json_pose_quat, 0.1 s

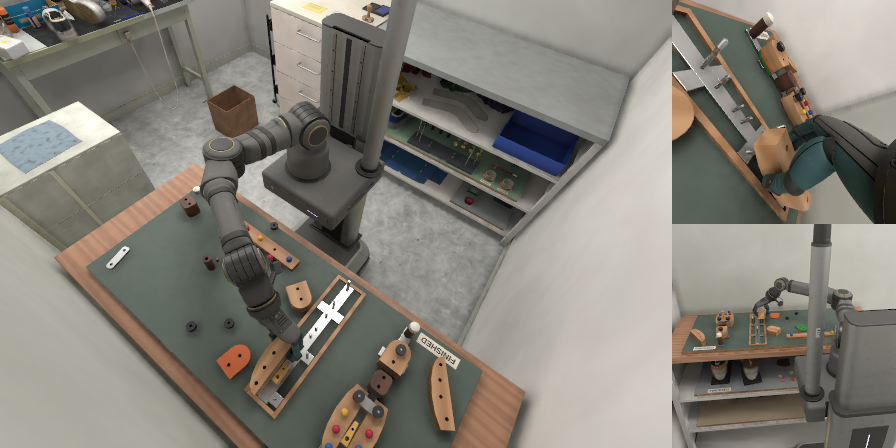R 531 321 68, 25 3 -97, 1 100 3, 34, tips 12 13 104, 17 59 105, 4 60 105. Base. Camera 629 472 773, -49 -29 -82, -59 80 7
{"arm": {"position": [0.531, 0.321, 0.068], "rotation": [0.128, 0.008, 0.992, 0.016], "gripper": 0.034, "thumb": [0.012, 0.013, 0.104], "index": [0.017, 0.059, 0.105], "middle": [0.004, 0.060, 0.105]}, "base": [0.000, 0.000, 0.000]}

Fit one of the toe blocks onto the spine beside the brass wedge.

{"arm": {"position": [0.530, 0.321, 0.065], "rotation": [0.126, 0.008, 0.992, 0.015], "gripper": 0.019, "thumb": [0.013, 0.015, 0.104], "index": [0.017, 0.058, 0.105], "middle": [0.004, 0.059, 0.105]}}
